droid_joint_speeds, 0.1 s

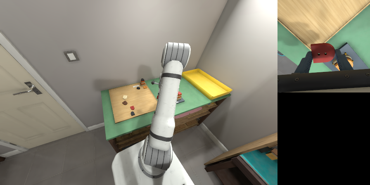R joints 39 36 108 0 37 -86, 459 -324 920, 0 0 -100, 74 -68 0, 55. Torso joints 544. Base. Head -25 45. Camera -3 116 1578, 64 -30 -71, -42 -91 0

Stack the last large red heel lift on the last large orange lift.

[0.20, 0.05, -0.23, 0.08, 0.19, -1.50, 0.57, 0.000, 0.000, 0.000, 0.00, 0.00, 0.00]
